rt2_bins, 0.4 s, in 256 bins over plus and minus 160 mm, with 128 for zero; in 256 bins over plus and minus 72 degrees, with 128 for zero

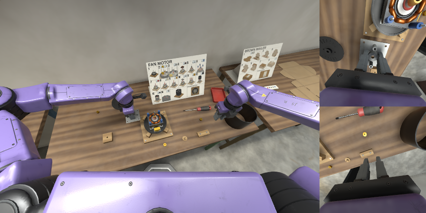R 399 -319 171, 0 0 -100, 10 -99 0, 22. L 428 160 140, 0 0 -100, -97 -25 0, 28. Base. Head 0 57. Camera 120 0 713, 54 0 -84, 0 -100 0

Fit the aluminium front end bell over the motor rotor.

0 128 128 128 128 128 128 196 124 74 182 128 128 129 208 128 128 128 128 128
